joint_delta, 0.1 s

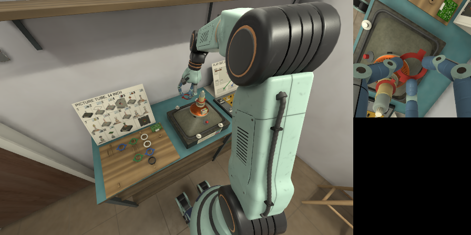R joints 19 15 88 13 71 -24, 465 -112 319, 0 17 -99, 100 1 0, 33, tips 0 -23 147, 21 12 147, -23 12 147. Torso joints 236. Base. Camera 42 175 739, 56 -29 -77, -46 -89 0

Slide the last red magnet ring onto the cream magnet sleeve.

R558517445508553452486t500511496i485492493m515492493
